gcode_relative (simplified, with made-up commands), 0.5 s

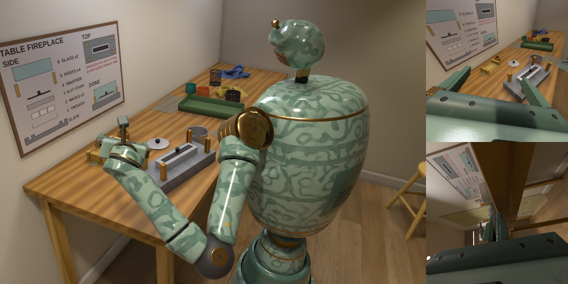R 460 -272 2, 38 92 0, 0 0 -100, 4. L 327 450 302, 87 -42 -26, -49 -82 -29, 110. Base. Camera -405 792 761, 63 -60 -50, -66 -75 6

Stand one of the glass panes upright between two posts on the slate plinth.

T1 G91 G1 X0.0 Y-6.5 Z37.2 A-16.3 B-0.8 C0.2 S0.2
